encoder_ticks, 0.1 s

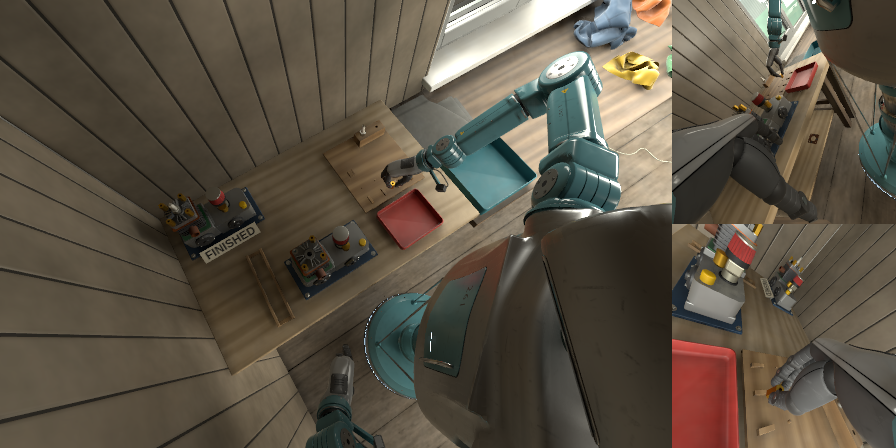R joints 11 85 -59 115 -6 -20 81, 345 -383 79, 10 2 -100, 96 25 10, 6, tips 15 35 125, 24 55 125, 6 57 126. L joints -5 22 1 138 56 -99 -39, 280 183 173, 0 0 -100, -34 94 0, 64, tips 15 7 124, 15 -100 125, 7 -44 75. Torso joints 406. Base. Camera 303 118 993, 16 -31 -94, -92 -39 -3
2178,3017,1381,3359,1982,1824,2975,6,15,35,125,24,55,125,6,57,126,1988,2302,2056,3622,2680,924,1605,64,15,7,124,15,-100,125,7,-44,75,406,0,0,2048

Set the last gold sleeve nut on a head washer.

2312,3011,1328,3390,2302,1842,2608,0,16,50,120,23,50,124,6,50,123,1988,2302,2055,3622,2679,924,1605,65,15,7,124,15,-101,125,7,-44,75,406,0,0,2048
